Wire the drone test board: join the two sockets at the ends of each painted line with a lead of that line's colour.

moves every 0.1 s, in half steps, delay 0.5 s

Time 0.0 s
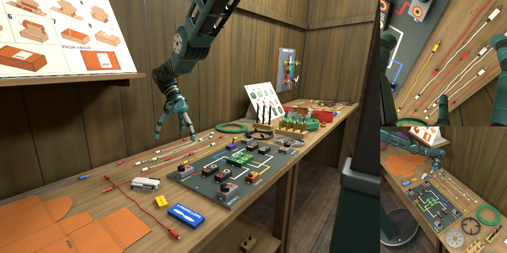C515 R485562456500600500426500568148t500416653i573542653m427542653e502481414

hold
R500498506501494501500
R500494514504482504500
R507488530510468507500
R515478544515456510500
R526472544521452510500
R535468533524454507500
R548470512524460502500
R555468494523466498500
R567466471520468492500
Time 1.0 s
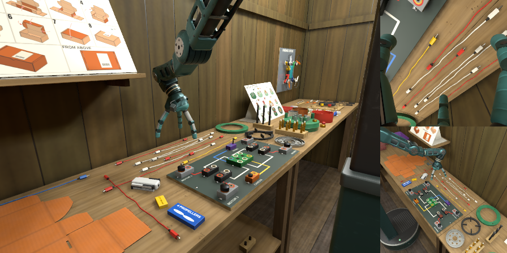C515 R486560461496600504417494555148t500416653i573542653m427542653e503484412

R580462453517468486500
R589460436512468480500
R593460426506470477500
R593460421502470473500
R593460418498470469500
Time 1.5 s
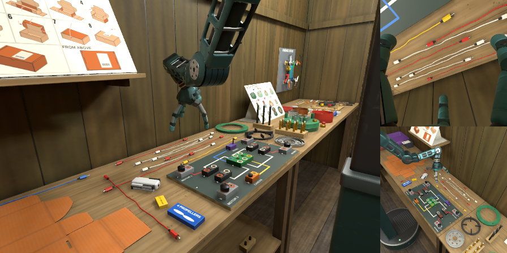C515 R497552466488597520403484519148t500416653i573542653m427542653e513499400

R590460415493470465500
R586460414488470462500
R578464411481472460500
R571468412474472459500
R553478426474474464500
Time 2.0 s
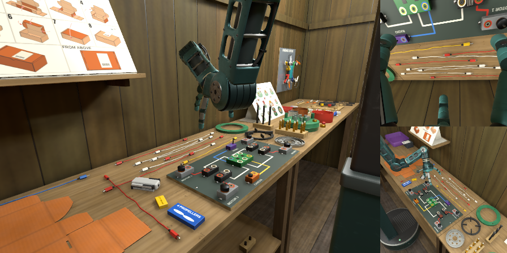C515 R520542449500597525400502490148t500416653i573542653m427542653e524512378

R533486448478478471500
R515494472485486484500
R504500490
R500502500499500499500
hold
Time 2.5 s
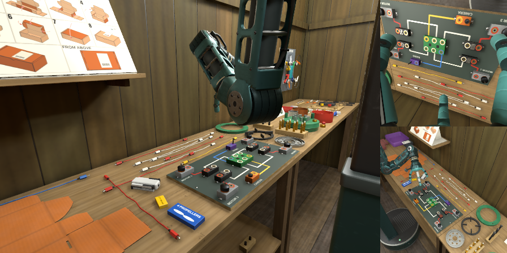C515 R541532426527595514412530463148t500416653i573542653m427542653e531516360

hold
B505500500
B518500500
R499500501 B534500500
B543500500
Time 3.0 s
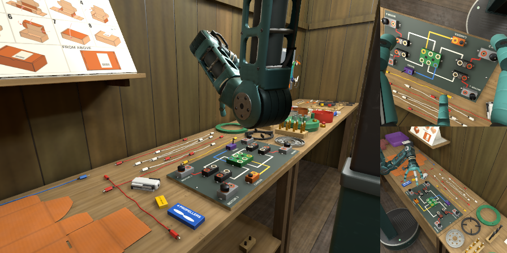C515 R545531421535593509419535453148t500416653i573542653m427542653e533516355

B540500500
B527500500
hold
hold
hold
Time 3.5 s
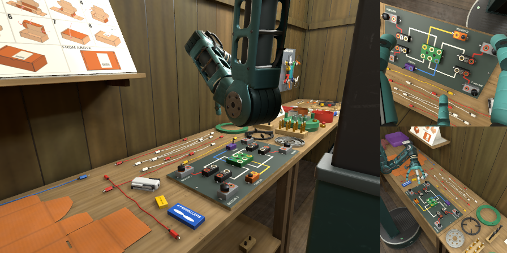C515 R539531425535593509419535453148t500416653i573542653m427542653e529516359

hold
hold
hold
hold
hold
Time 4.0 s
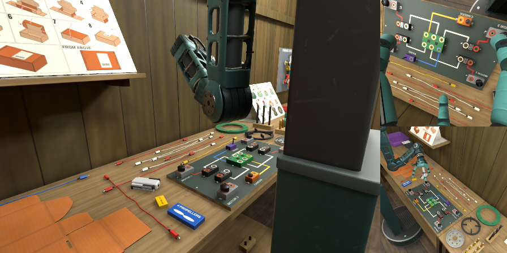C515 R531531433535593509419535453148t500416653i573542653m427542653e520516367

hold
hold
R493482515503500500500t500502500i498499500m502499500
R484464538504502501500t500508500i493496500m507496500
R473452570507502502500t500512500i490494500m510494500
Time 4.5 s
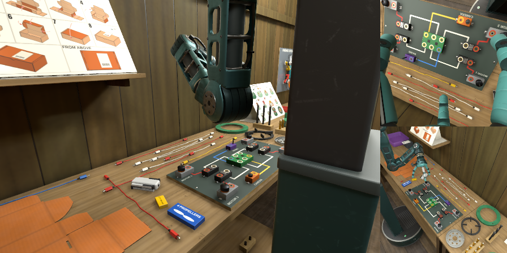C515 R531531433535593509419535453148t500416653i573542653m427542653e520516367

R467454596510504502500t500510500i491495500m509495500
R463456611510504502500t500508500i491495500m509495500
R460462614510504502500t500505500i491495500m509495500
R457468617510502502500t500505500i491495500m509495500
R457472617510502502500t500506500i491495500m509495500
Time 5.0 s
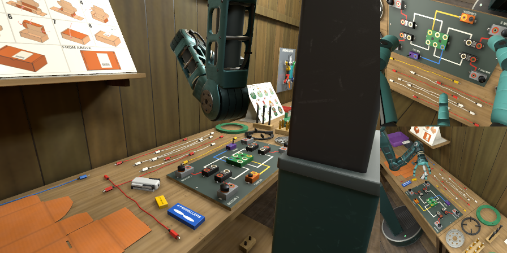C515 R530526437535593511418536455140t500422653i568539653m432539653e518516371

R459472618510502502500t500507500i490495500m509495500
R457474620510502502500t500508500i490494500m510494500
R457476620511502503500t500508500i490494500m510494500
R457478617511502503500t500508500i490494500m510494500
R459480613511502503500t500508500i490494500m510494500
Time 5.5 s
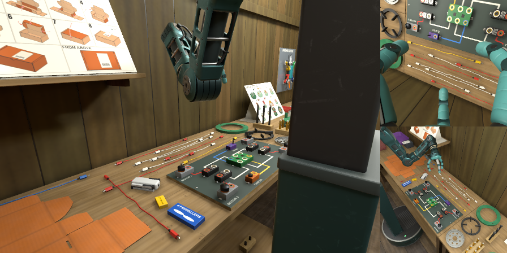C515 R520517466534592517417538460110t500434653i553531653m447531653e507509397

R460482608510502502500t500508500i489494500m511494500
R465484598510502502500t500511500i489494500m511494500
R469486583508502503500t500512500i489493500m511493500
R476492562508502503500t500513500i489493500m511493500
R484494541508502503500t500513499i490494499m510494499
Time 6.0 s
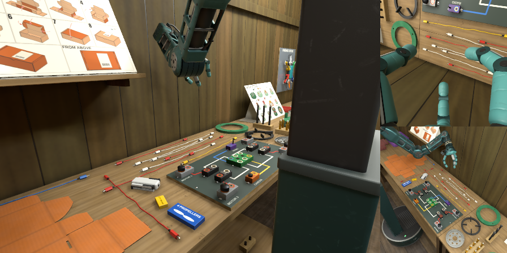C515 R509510497534591523415540466078t500447653i538522653m462522653e498493419

R491498520t500513499i494497499m506497499
Rt500513500i497498500m504498500
Rt500503499i496498498m504497498
Rt500511495i482490491m518490491
Rt500504500i500500501m500500501
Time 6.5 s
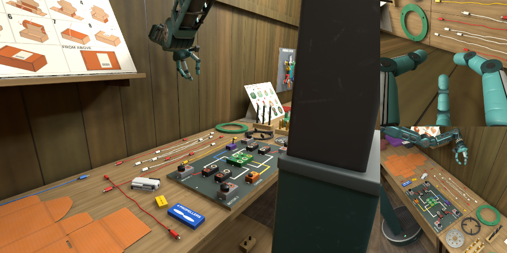C515 R501507518533590528414541471041t500464653i522513653m478513653e492471435

R500506500t500507498i494497497m506496497
R500514500t500496503i508505504m492505504e500514500
R500524500t500499501i502501501m497501501e500526500
R500532500t500498502i506504503m493504503e500536500
R500538500e500540500
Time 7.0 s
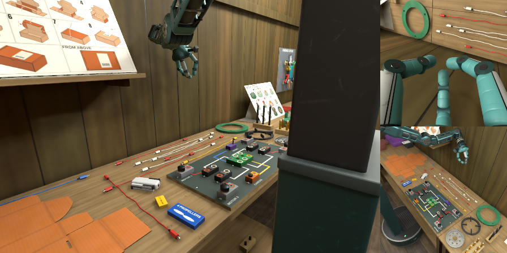C515 R501506520533590530413541471010t500481650i509505648m491505648e491468436

R500548500e500546500
R500556500e501548499
R500554500e500548500
R500550500e500548500
R500546500e500548500
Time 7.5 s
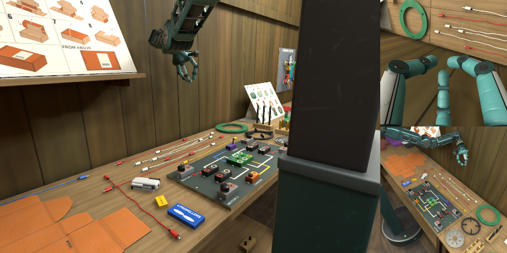C515 R501512520533590530413541471019t500481652i515508652m485509652e492472436

R500546500e500546500
R500544500e500544500
R500546500e500544500
R500544500e500544500
R500544500e500544500
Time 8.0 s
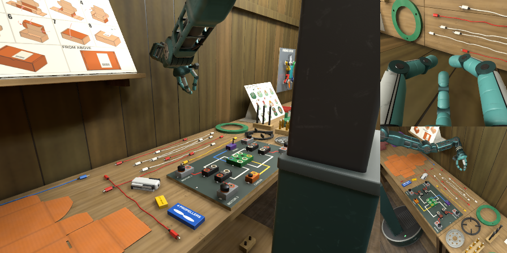C515 R501525520533590530413541471022t500480652i516509652m483510652e492484436

R500542500e500544500
R500544500e500546500
R500544500e500546500
R500546500e500546500
R500546500e500546500
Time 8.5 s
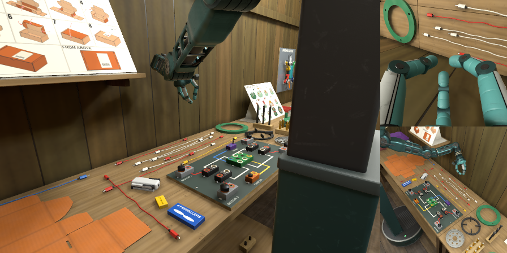C515 R501537520533590530413541471022t500480652i516509652m483510652e492496436

R499544499e500546500
R499542499e500544500
R500540500e500542500
R500542500e500544500
R500546500e500546500
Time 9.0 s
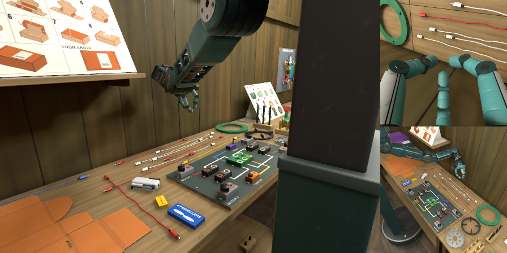C515 R501549520533590530413541471022t500480652i516509652m483510652e492508436

R500546500e500546500
R500544500e500546500
R500538500e500546500
R500532500e500542500
R500522500e500530500
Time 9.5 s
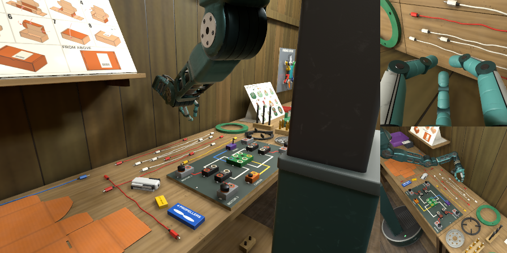C515 R501560520533590530413541471022t500480652i516509652m483510652e492519436

R500512500
hold
hold
hold
hold
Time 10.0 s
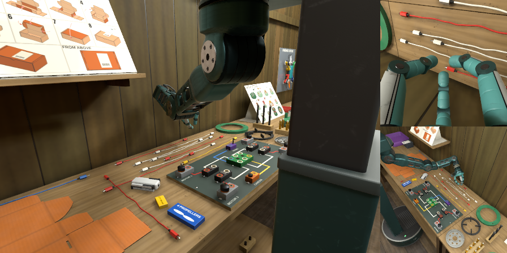C515 R501570520533590530413541471022t500480652i516509652m483510652e492531436

R486504488500492500500
R468506473499484499500
R434508444497478497500
R405506422497474497500
R390508409496472499500
R387510406496472499500
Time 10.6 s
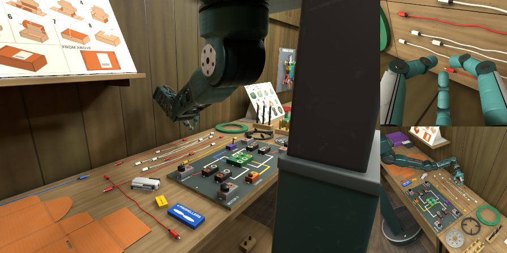C515 R501571520533590530413541471022t500480652i516509652m483510652e492532436

R388510408496474499500
R388510408497476497500
R390508409497478497500
R388510408496478499500
R388510408496476499500
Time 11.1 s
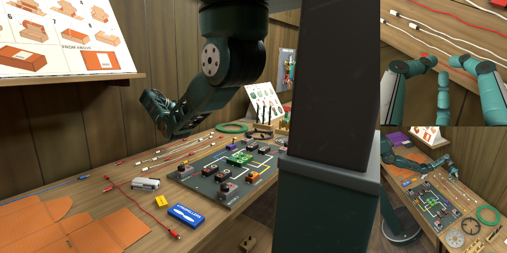C515 R482572505527590534421541454022t500480652i516509652m483510652e485547423

R390510409496476499500
R390510409496476499500
R387510409496478499500
R388510408496478499500
R390510409497476500500
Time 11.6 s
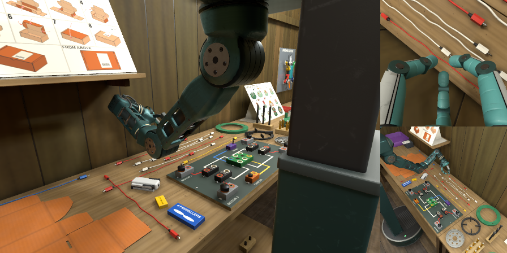C515 R454575481522590537434542437022t500480652i516509652m483510652e475554407

R390512409497474500500
R388512411496474499500
R387512409496474499500
R392514412496472499500
R413516428496472499500
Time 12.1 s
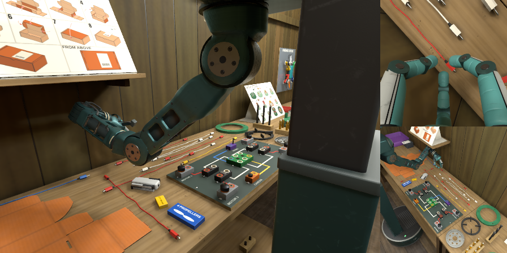C515 R425577458516591538449541424022t500480652i516509652m483510652e463551394

R440516450497476500500
R471510476497486500500
R490504493499494501500
hold
hold
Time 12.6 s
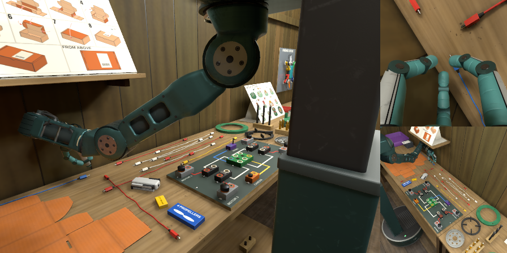C515 R396580435509592539469540414022t500480652i516509652m483510652e450540382

R519518531492500494500
R537538559485500490500
R533548554487502493500
R515544527494500497500
R501530507
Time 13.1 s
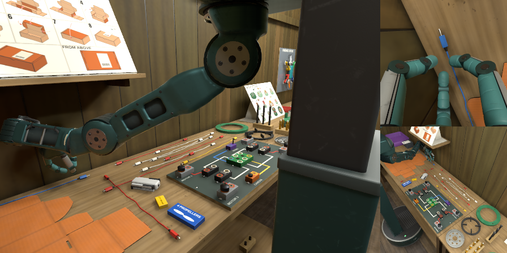C515 R388583428505592538479538410022t500480652i516509652m483510652e447536378

R500518497
R506508489
R517504480
R523504475
R526504472
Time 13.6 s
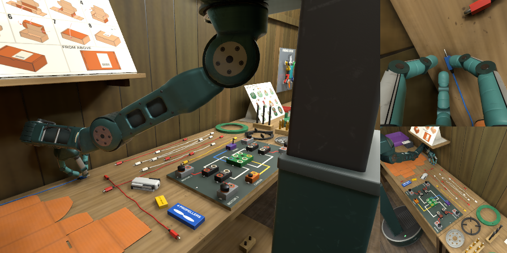C515 R393591436509595531481532407022t500480652i516509652m483510652e448536385

R524502471
R523500472
R514492483i501501500
R507478493
R501460499
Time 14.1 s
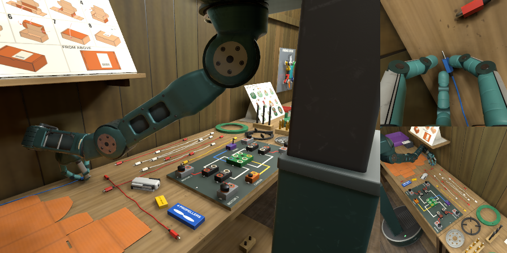C515 R396593433508595531481532407021t500480652i516509652m484509652e451542383

R500452500
R500466500
hold
hold
hold
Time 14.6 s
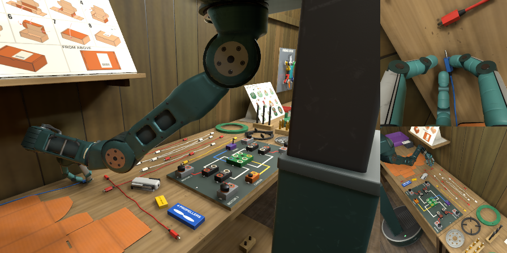C515 R400591428509595531481532407023t500480652i517510652m483510652e456549380

R499496501497508508500
R499494504495518521500
R501492504492526535500
R504494504489530547500
R506494503489528555500
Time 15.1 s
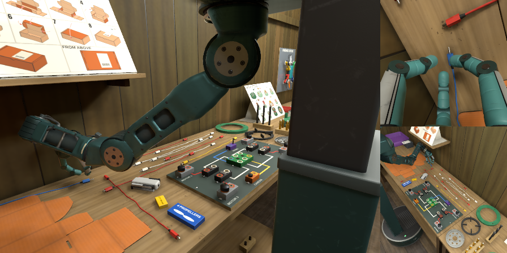C515 R400585428509595531481532407023t500480652i517510652m483510652e455548380

R506496503492524558500
R507496502492522558500
R510496502489522558500
R510498502486522558500
R510498502485524556500
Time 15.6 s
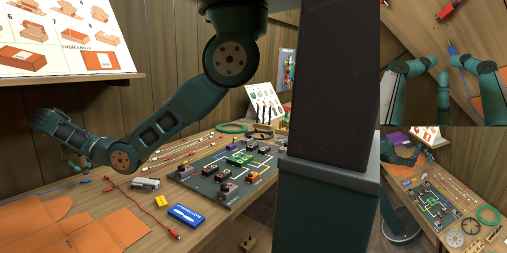C515 R400583429488596526457518412023t500480652i517510652m483510652e458551382

R508498500481526555500
R510500499477528551500
R510500499472528549500
R510500502471530548500
R510500502467530546500
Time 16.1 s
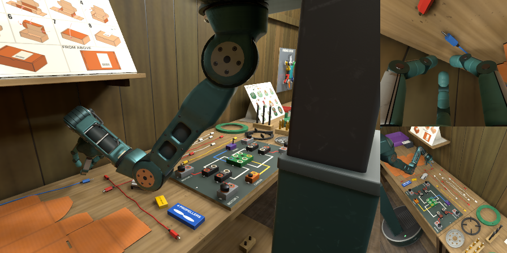C515 R400582429446581524439482423023t500480652i517510652m483510652e473564382

R510500502465530542500
R510500502463532539500
R508500500460532536500
R508498500457532536500
R508500500456532532500
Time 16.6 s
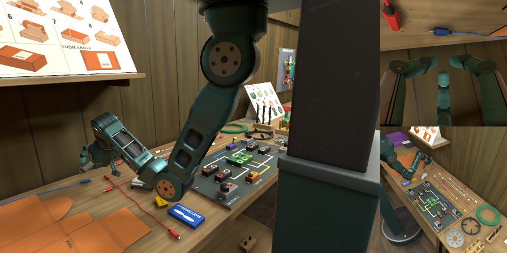C515 R402581429421556526440440448023t500480652i517510652m483510652e487572381

R508500500454534530500
R508500500454532528500
R508500500453532526500
R507500502452532525500
R507500502450532523500
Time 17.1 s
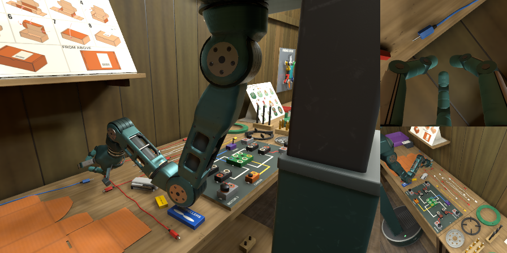C515 R404580430414538534456411490023t500480652i517510652m483510652e495575380

R507500502449532522500
R507500502447530518500
R507500502446530516500
R506500503445530515500
R506502503445530512500
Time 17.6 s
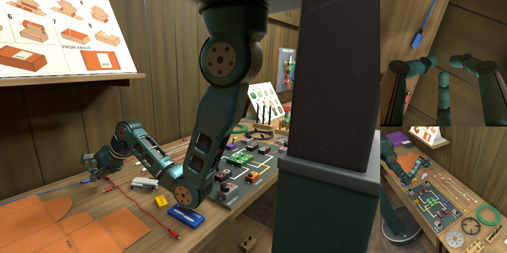C515 R406580430417534544483409538023t500480652i517510652m483510652e499577380

R506500503445528512500
R506502503445526509500
R507502504442526506500
R507500504442524503500
R504502504441522502500
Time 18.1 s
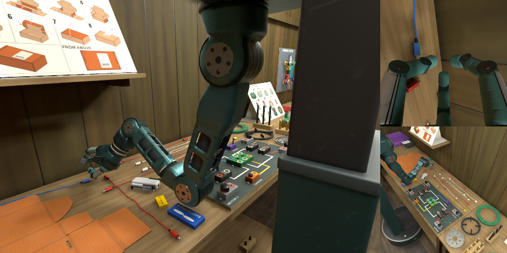C515 R408581430424544547511437577023t500480652i517510652m483510652e500577381

R504502504441522499500
R506502506439522498500
R506502506439520495500
R504504507441518493500
R501504507439516492500
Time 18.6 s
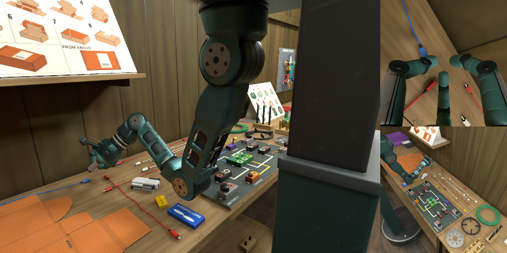C515 R410581431431562537534482593023t500480652i517510652m483510652e498575386

R501506507439516489500
R501506507441516488500
R501508507441518488500
R501508507442518486500
R500508506453514489500
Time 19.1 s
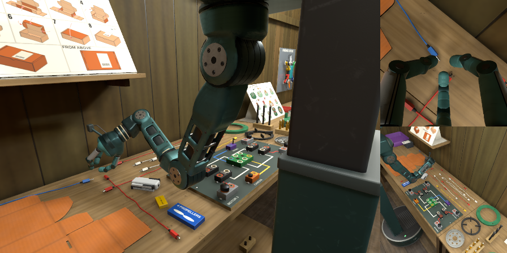C515 R411583431438578510550529582023t500480652i517510652m483510652e495572394

R500506503465510492500
R499504501482506495500
hold
hold
hold
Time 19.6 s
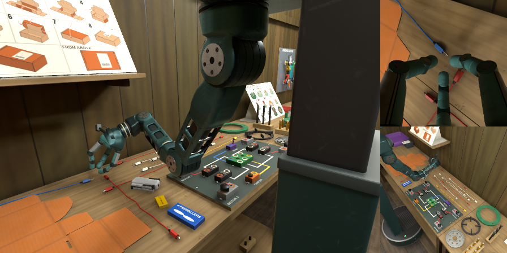C515 R412584432446581476565558549023t500480652i517510652m483510652e492567403

R472512491501496501500
R447524482501494501500
R447532479500494500500
R468532484
R482524490
R490518493
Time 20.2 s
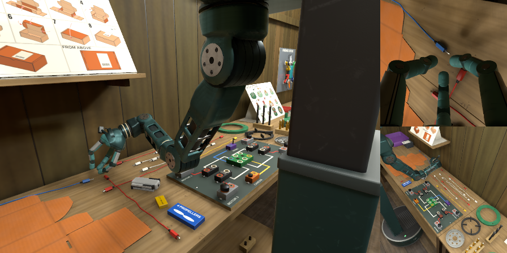C515 R411585432447579469568561540023t500480652i517510652m483510652e492565405

R496510496
R499504499
hold
Rt500503500i498499500m502499500
Rt500505500i497498500m504498500
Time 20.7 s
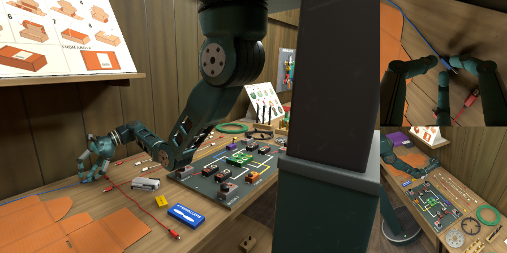C515 R402592428448579467566561543023t500480652i517510652m483510652e486563405

R500504500t500505500
Rt500505500i497498501m504498501
Rt500505500i497498501m503498501
Rt500505500i501501500m499500500
Rt500505500
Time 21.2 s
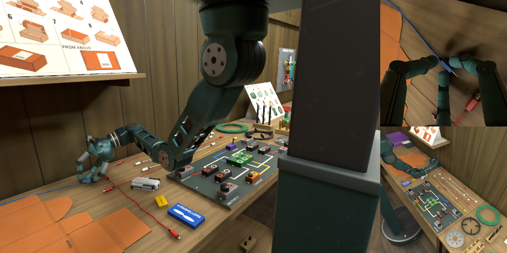C515 R401593428448579467566561543020t500482653i516509652m485509652e486563405

Rt500505500
Rt500501500i499500500m501499500
R500502500t500503498i495497498m506497498
Rt500504497i492496497m508495497
Rt500505497
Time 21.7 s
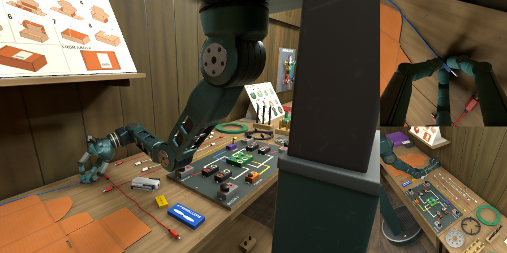C515 R401593428448579467566562543010t500490653i513508652m488507653e486563405

R500504500
hold
Rt500503499
R500506500
Rm507497496
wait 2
R500502500
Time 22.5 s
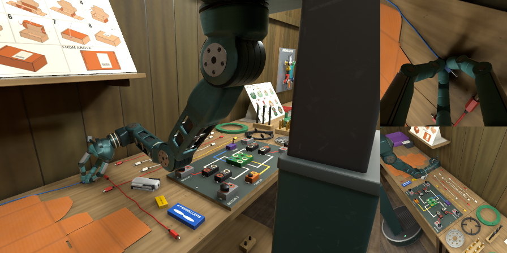C515 R401593428448579467566562543005t500494652i512507652m489506652e486563405

R500494500
R500486500
R500480500t500502499i493497497m506497497
R500470500t500503498m506497497
R499466499t500504498i494496497m507496497
R499474499t500504497i493496496m508495496
R500490500t500505497i492495495m509495495
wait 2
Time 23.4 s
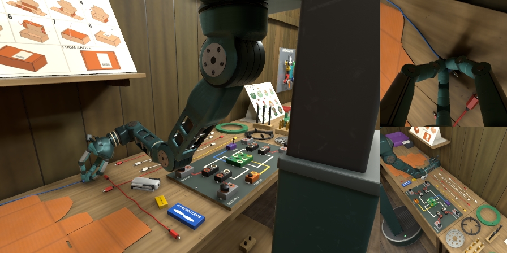C515 R401591428448579467567561543002t500495651i511506651m490505651e486563405

Rt500499501i499499500m502499499
R513500507
R535502519501502501500i498499499
R555502528500504503500
R562504529500504503500t500503498i494497497m506496497
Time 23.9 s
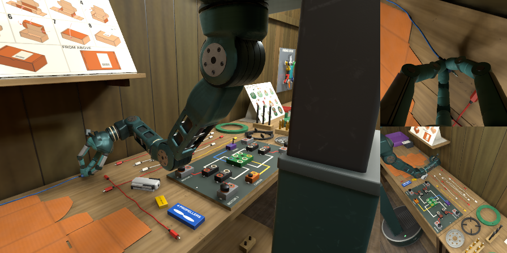C515 R401586428448579467567561543002t500496650i510506651m491505651e486562405

R563502531501504501500t500506496i491495495m510494494
R560502531501504501500t500503498i495497497m506496497
R560502531501504501500t500499500i498499499m502499499
R560504531500504500500
R560502531499504501500
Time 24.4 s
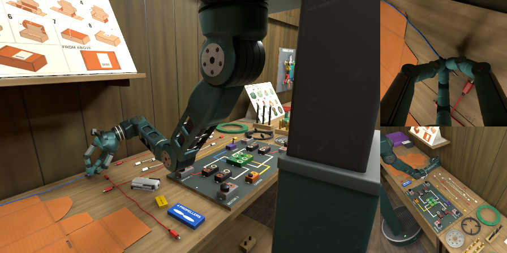C515 R407586431447578468566562542003t500494652i511506651m490506652e490564405

R560502531499504501500t500502499i497498498m504498497
R560504531501504501500t500505498i493496496m508495496
R560504531t500506497i491495495m510494495
R560502531501502501500t500499500i498499499m503499499
R560502531500504503500
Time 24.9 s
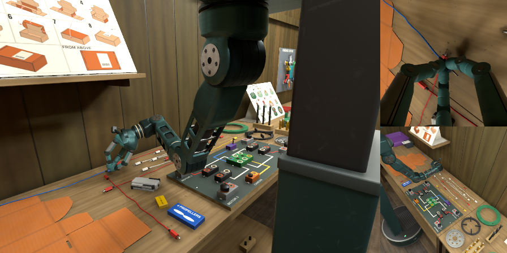C515 R423587439444578471567563540003t500494651i511506651m490506652e498567406

R560502531
R560504531500504500500i498499499
R559502532500504500500t500504499i495497497m506496497
R560502531501504501500t500506497i491495495m509495494
R560502531501504501500
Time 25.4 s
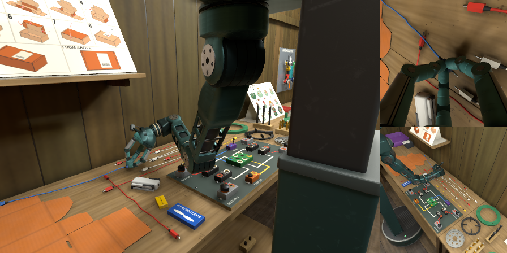C515 R438588447442577473567564538002t500495650i511506651m491505652e506568408

R560502531501504501500t500499500i498499499m502499498
R560502531500504500500m502499499
R560502531500504500500t500499501
R548508523
R524512513t500503499i495497497m507496497
